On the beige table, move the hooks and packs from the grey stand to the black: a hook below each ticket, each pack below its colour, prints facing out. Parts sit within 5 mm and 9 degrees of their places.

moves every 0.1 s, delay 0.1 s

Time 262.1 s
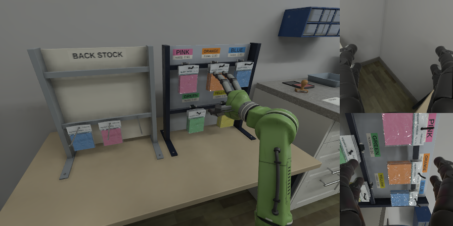C527 R542557390469500595502400501126t518428646i518571647m482571646r482429647e554616282 L347538287413520545541479589126t518574647i518426647m482426647r482574647e399602260 E495527

R455522476500501500500
R455522476
R455522476
R456522476500500500500
R456522476
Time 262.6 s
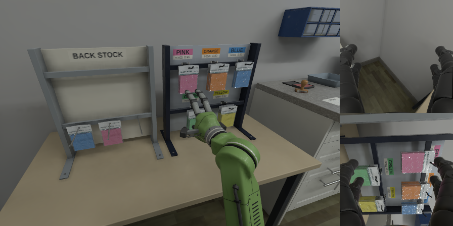C527 R514571376471500596501400500126t518428646i518571647m482571646r482429647e543629264 L347538287413520545541479589126t518574647i518426647m482426647r482574647e399602260 E495527

R455522477501501499500
R455522478
R455522478
R455523479
R454523482
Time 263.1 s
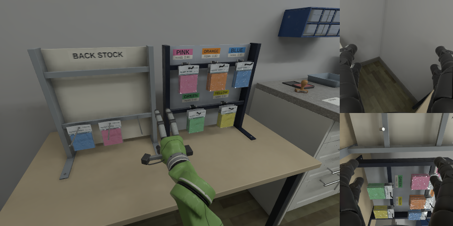C527 R489583364472500596500400500126t518428646i518571647m482571646r482429647e538635256 L347538287413520545541479589126t518574647i518426647m482426647r482574647e399602260 E495527

R453522483
R453521484500500500500
R454522484
R456521485
R459519486
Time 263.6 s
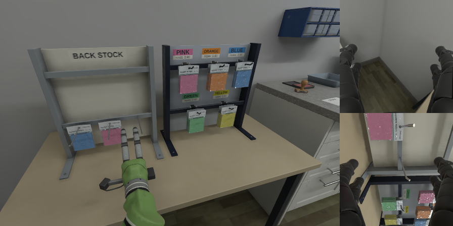C527 R463596355472500596500400500126t518428646i518571647m482571646r482429647e530639255 L348538287413520545541479589126t518574647i518426647m482426647r482574647e399602260 E495527

R469514489
R481509493
R492504496
hold
R501500499
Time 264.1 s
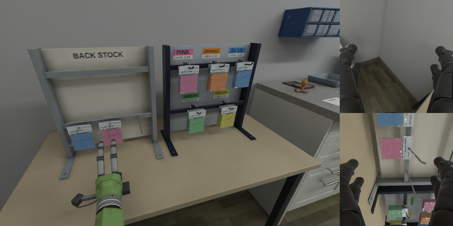C527 R451602351472500596500400500126t518428646i518571647m482571646r482429647e526639256 L348538287413520545541479589126t518574647i518426647m482426647r482574647e400602260 E495527

hold
hold
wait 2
R502499500
hold
hold
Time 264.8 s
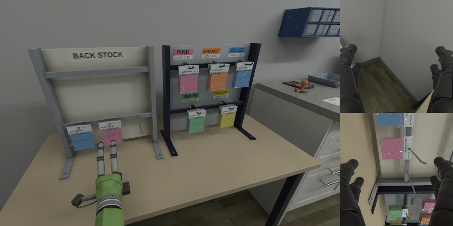C527 R451602352472500596500400500126t518428646i518571647m482571646r482429647e526639256 L348538287413520545541479589126t518574647i518426647m482426647r482574647e399602260 E495527

hold
R499499505
R496499513
R493499523
R491499532
R489499539
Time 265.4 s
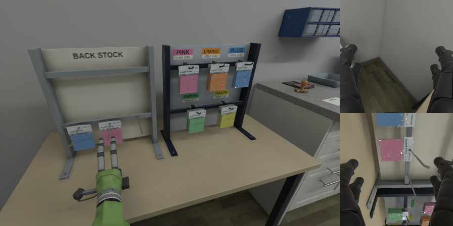C527 R448602360472500596500400500126t518428646i518571647m482571646r482429647e521637261 L348538287413520545541479589126t518574647i518426647m482426647r482574647e399602260 E495527

R488499543
R488499544
R488499543
R490499538
R492499531
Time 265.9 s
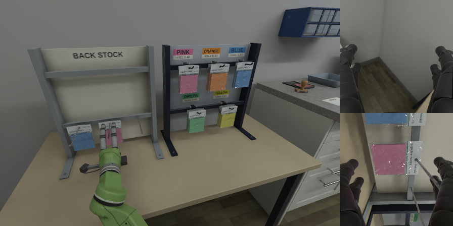C527 R442602383472500596500400500126t518428646i518571647m482571646r482429647e512629276 L348538287413520545541479589126t518574647i518426647m482426647r482574647e399602260 E495527

R494499522
R496498515
R498499507
hold
hold
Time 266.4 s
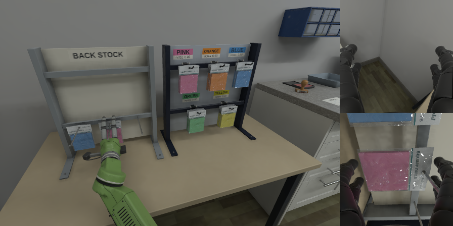C527 R439602393472500596500400500126t518428646i518571647m482571646r482429647e509626281 L348538287413520545541479589126t518574647i518426647m482426647r482574647e400602260 E495527

Rt500504500i500498499m500497500r500503500
R501498500t500506500i500493499m500495500r500505500
Ri500496499m500495500r500505500
Rt500504500i500495500m500495500r500505500
Ri500499500m500495500r500504500
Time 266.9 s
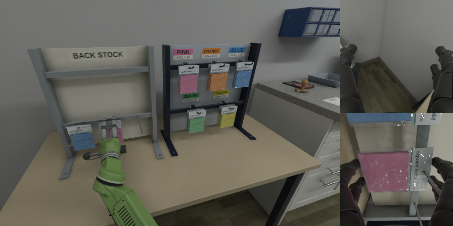C527 R439602393472500596500400500116t518434646i518566646m482566646r482435647e509626281 L348538287413520545541479589126t518574647i518426647m482426647r482574647e399602260 E495527

Rt500499501i500497501m500498501r500501501
Rt500504502i500489502m500490502r500509502
Rt500510503i500481503m500482504r500517503
Rt500514503i500477503m500477503r500522503
Rt500513502
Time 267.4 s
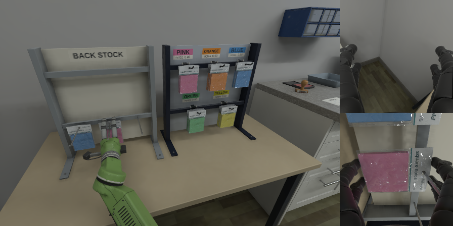C527 R439601393472500596500400500113t518435647i518564647m482564647r482436647e509626281 L348538287413520545541479589126t518574647i518426647m482426647r482574647e399602260 E495527

Rm500479503
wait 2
R502499495
R504498490
R507497480
R509496471
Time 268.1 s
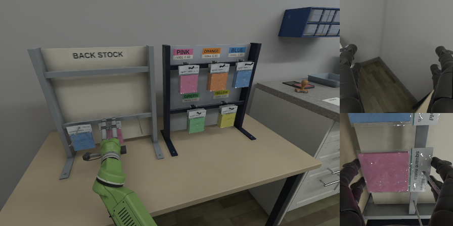C527 R440601390472500596500400500112t518435647i518563647m482564647r482436647e511628278 L348538287413520545541479589126t518574647i518426647m482426647r482574647e400602260 E495527

R511496466
R512496464
R511496464
R511496465
R511495467
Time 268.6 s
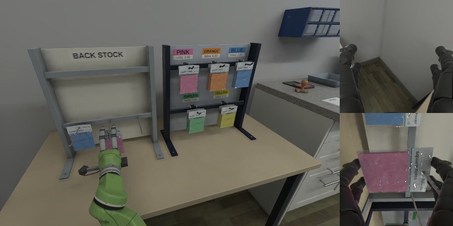C527 R445600371471500596500400500112t518435647i518563647m482564647r482436647e518634266 L348538287413520545541479589126t518574647i518426647m482426647r482574647e399602260 E495527

R510493469
R510492470
R512490471
R522485479
R534478490
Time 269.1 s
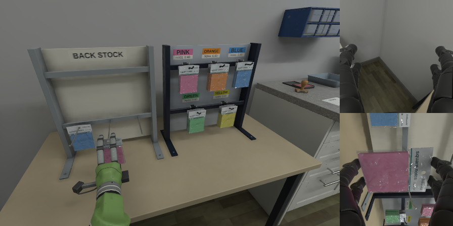C527 R451596355471500596500400500112t518435647i518563647m482564647r482436647e525637258 L348538287413520545541479589126t518574647i518426647m482426647r482574647e400602260 E495527

R542475502
R546473511
R546473514
R546474514
R546473515
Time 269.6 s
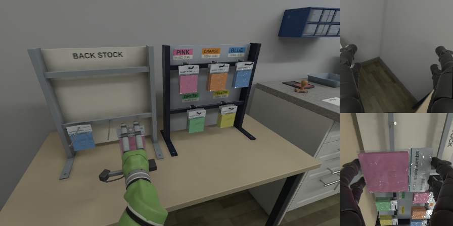C527 R474583359471500596500400500112t518435647i518563647m482564647r482436647e533634258 L348538287413520545541479589126t518574647i518426647m482426647r482574647e399602260 E495527

R545473516
R545474517
R544474519
R543474520
R543474521
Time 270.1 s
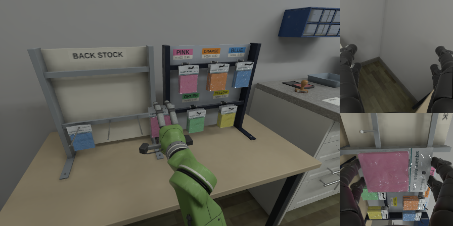C527 R496570367471500596500400500112t518435647i518563647m482564647r482436647e537629264 L348538287413520545541479589126t518574647i518426647m482426647r482574647e399602260 E495527

R543474522e509486527
R543474523e511485530
R542475523
R542475522
R540476521
